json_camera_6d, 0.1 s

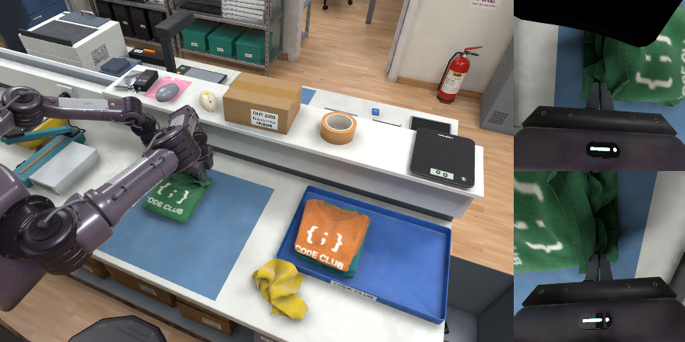R -195 31 1283, 1 70 72, 34 -68 65, 3. L -320 -3 1314, 30 74 61, -35 68 -65, 3. Base. Camera 975, -1 -70 -72
{"right": {"position": [-0.195, 0.031, 1.283], "rotation": [-0.940, -0.235, 0.246, 0.340, -0.679, 0.651], "gripper": 0.003}, "left": {"position": [-0.320, -0.003, 1.314], "rotation": [0.887, 0.020, -0.461, -0.351, 0.677, -0.647], "gripper": 0.003}, "base": [0.000, 0.000, 0.000]}

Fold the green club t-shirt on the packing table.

{"right": {"position": [-0.195, 0.032, 1.283], "rotation": [-0.941, -0.235, 0.246, 0.340, -0.678, 0.652], "gripper": 0.018}, "left": {"position": [-0.320, -0.003, 1.314], "rotation": [0.888, 0.020, -0.460, -0.351, 0.676, -0.648], "gripper": 0.007}, "base": [0.000, 0.000, 0.000]}
